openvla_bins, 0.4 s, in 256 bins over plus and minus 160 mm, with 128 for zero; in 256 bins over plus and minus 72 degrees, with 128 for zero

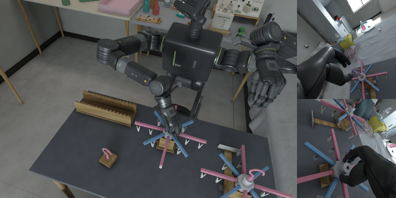R 103 135 873, -8 66 75, 56 65 -51, 36, tips 15 21 124, 24 72 126, 6 72 125, -10 40 66, -21 39 60. L 352 7 625, -12 88 45, -2 -46 89, 23, tips 15 -27 125, 24 -65 126, 7 -66 125, -10 -40 66, -22 -39 59. Base. Camera 861, 6 -68 -73

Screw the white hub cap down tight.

128 128 128 128 128 128 24 128 135 127 127 123 127 128 123 127 128 128 127 128 128 128 128 128 128 128 128 128 63 128 128 128 128 128 128 128 128 128 128 128 128 128 128 128 128 128 128
